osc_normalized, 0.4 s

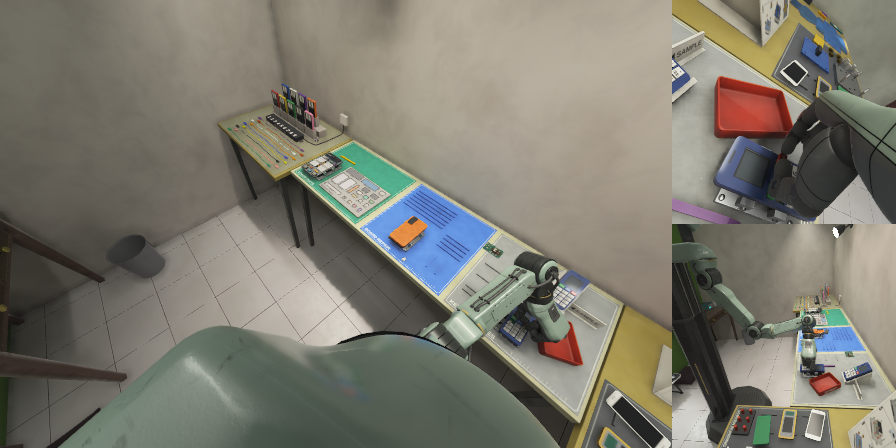R 619 -295 48, 1 0 -100, -27 -96 0, 2, tips 23 41 128, 25 70 130, 8 54 76, -13 51 67. Base. Head 40 52. Camera 88 48 805, 47 40 -78, 64 -76 0

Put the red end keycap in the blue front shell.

[0.001, 0.006, -0.039, -0.020, -0.077, -0.001, 1.00, 0.000, 0.000, 0.000, 0.000, 0.000, 0.000, 0.000, 0.000, 0.000, 0.000, 0.000, 0.000, 0.000, 0.000, 0.000, 0.000, 0.000]
